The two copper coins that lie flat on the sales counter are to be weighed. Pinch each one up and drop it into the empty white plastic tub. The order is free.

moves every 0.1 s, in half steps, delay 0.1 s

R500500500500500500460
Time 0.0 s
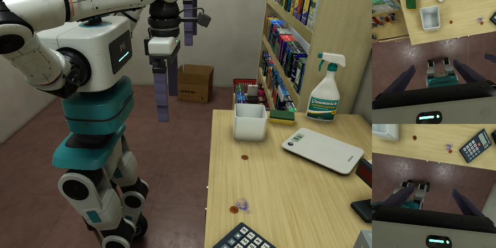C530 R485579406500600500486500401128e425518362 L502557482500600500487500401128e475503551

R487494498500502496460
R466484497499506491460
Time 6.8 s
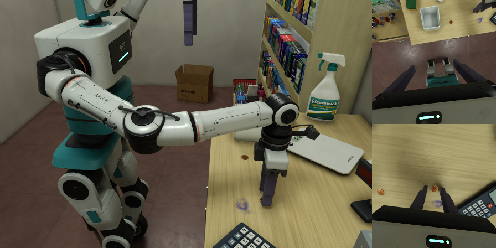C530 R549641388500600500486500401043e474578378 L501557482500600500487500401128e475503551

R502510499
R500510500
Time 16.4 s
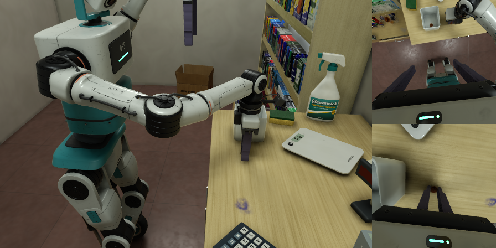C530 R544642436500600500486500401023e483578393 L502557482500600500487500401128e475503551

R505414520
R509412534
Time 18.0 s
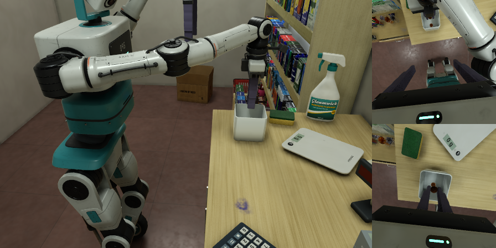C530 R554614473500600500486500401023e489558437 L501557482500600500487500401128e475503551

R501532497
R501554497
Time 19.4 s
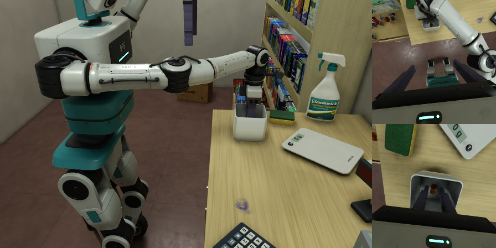C530 R554636472500600500486500401036e489569435 L501557482500600500487500401128e475503551

R500448500
R500422500
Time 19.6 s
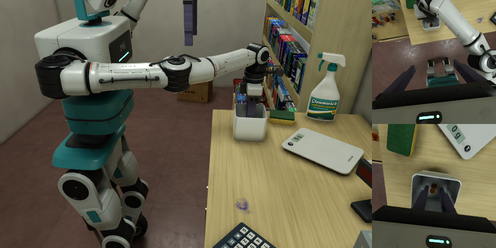C530 R554632472500600500486500401036e489568435 L502557482500600500487500401128e475503551

R497404499
R492396498
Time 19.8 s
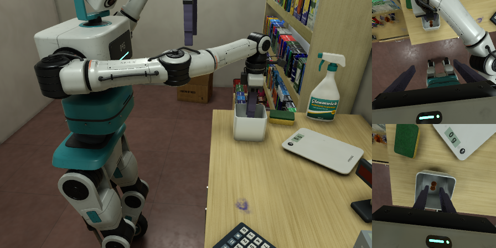C530 R554623472500600500486500401036e489564435 L502557482500600500487500401128e475503551

R485398495500500500540
R473404490500500500540
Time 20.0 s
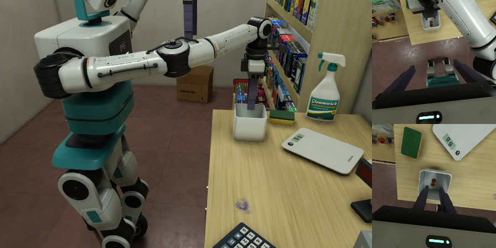C530 R553611472500600500486500401036e489558435 L501557482500600500487500401128e475503551

R464416487500500500540
R463438485501500502540
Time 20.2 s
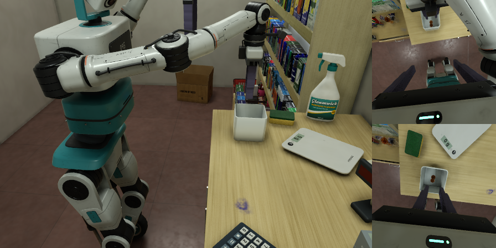C530 R550601471501600500486500401036e489553432 L501557482500600500487500401128e475503551

R470464490501500502540
R485484495498500501540
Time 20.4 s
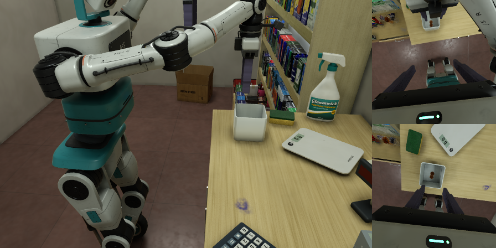C530 R546595469501600500486500401070e489550426 L501557482500600500487500401128e475503551

R495496499498500501540
R499500498501500502530
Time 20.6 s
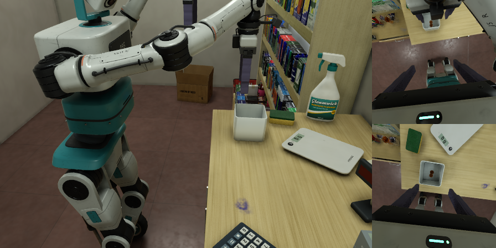C530 R545593469501600500486500401109e489549424 L501557482500600500487500401128e475503551

hold
R500502500
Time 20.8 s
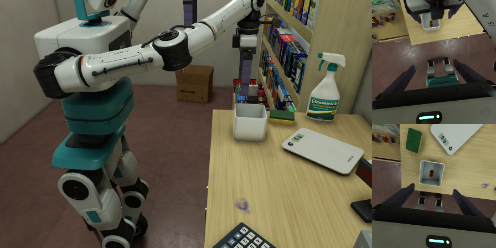C530 R545593469500600500486500401128e489549424 L501557482500600500487500401128e475503551

hold
hold
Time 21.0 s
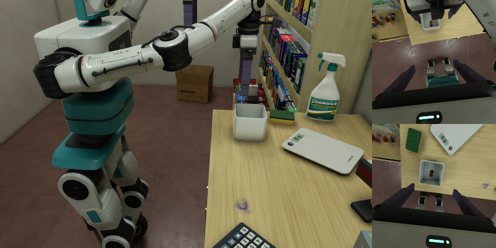C530 R545594469500600500486500401128e489549424 L502557482500600500487500401128e475503551

hold
hold
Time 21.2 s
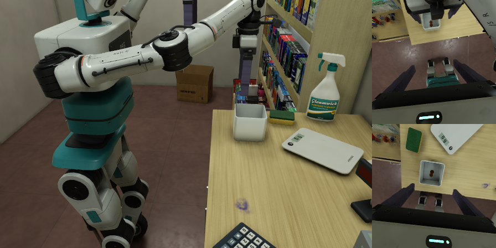C530 R545594469500600500486500401128e489549424 L501557482500600500487500401128e475503551

hold
hold
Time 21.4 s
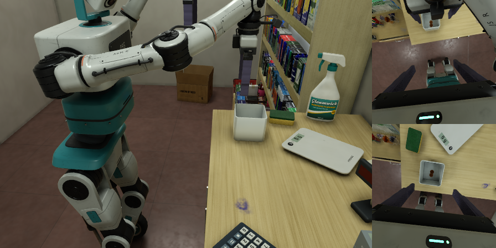C530 R545594469500600500486500401128e489549424 L501557482500600500487500401128e475503551

hold
hold
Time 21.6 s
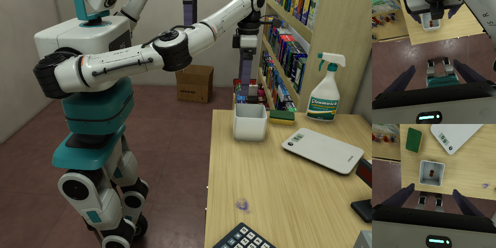C530 R545594469500600500486500401128e489549424 L501557482500600500487500401128e475503551

hold
hold
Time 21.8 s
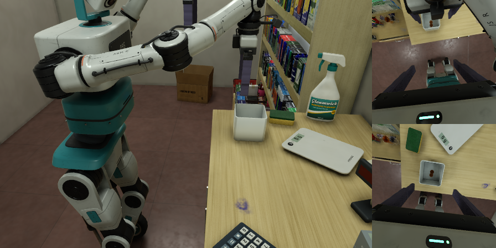C530 R545594469500600500486500401128e489549424 L501557482500600500487500401128e475503551

done
